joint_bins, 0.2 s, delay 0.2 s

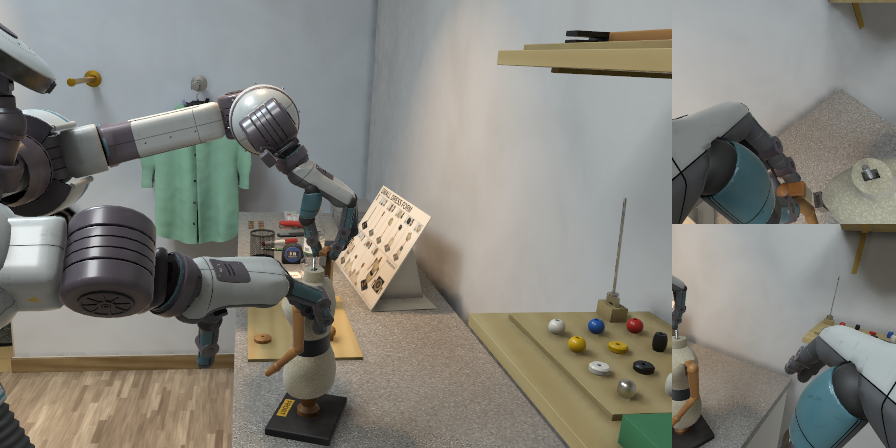R joints -18 97 41 98 139 -44 -22, 679 -447 323, 9 52 -85, 88 35 31, 119, tips 21 -14 152, 30 130 154, 6 130 155. L joints 126 28 -93 105 67 -90 84, 732 -18 312, 1 4 -100, -99 -14 -1, 9, tips 21 -38 153, 34 -67 156, 9 -67 154. Torso joints 494. Base. Camera 804 -1164 660, -5 97 -25, 100 7 5

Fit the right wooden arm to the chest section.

128 129 128 128 129 128 128 255 128 128 128 128 128 128 128 128 128 128 128 128 128 128 128 128 0 128 128 128 128 128 128 128 128 128 128 128 128 128
